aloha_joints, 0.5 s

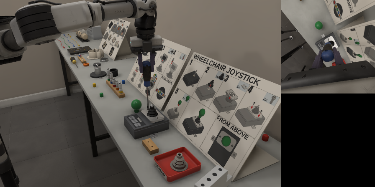R joints 84 108 -88 97 109 -89 130, 667 -288 234, 0 1 -100, 89 -45 0, 31. Torso joints 654. Base. Camera 172 -988 541, 50 75 -43, 82 -57 -4
[1.474, 1.893, -1.539, 1.693, 1.900, -1.558, 2.265, 0.28, 0.654, 0.000, 0.000, 0.000]

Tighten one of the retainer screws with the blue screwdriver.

[1.471, 1.942, -1.589, 1.686, 1.945, -1.508, 2.880, 0.20, 0.653, 0.000, 0.000, 0.000]
